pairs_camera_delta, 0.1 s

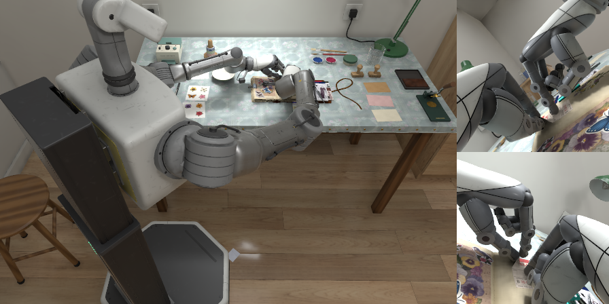R 262 -316 1466, 8 18 98, 35 -93 14, 0, tips 22 48 87, 18 53 135, 6 47 81, -11 43 72. L 241 -346 1483, 71 39 58, -70 45 56, 0, tips 18 -45 134, 18 -59 136, 7 -48 73, -11 -45 65. Camera 1666, 0 -67 -75

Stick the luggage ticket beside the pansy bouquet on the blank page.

R: position x=+0 y=+4 z=+5 rotation rx=-0.4 ry=-0.1 rz=+0.2 thumb thumb_x=+0 thumb_y=+0 thumb_z=+0 index index_x=-1 index_y=+0 index_z=+1 middle middle_x=+0 middle_y=+0 middle_z=+0 ring ring_x=+0 ring_y=+0 ring_z=+0 | L: position x=+1 y=-4 z=-2 rotation rx=+0.0 ry=+0.0 rz=-0.1 thumb thumb_x=+0 thumb_y=+0 thumb_z=+0 index index_x=+0 index_y=-1 index_z=+0 middle middle_x=+0 middle_y=+0 middle_z=+0 ring ring_x=+0 ring_y=+0 ring_z=+0
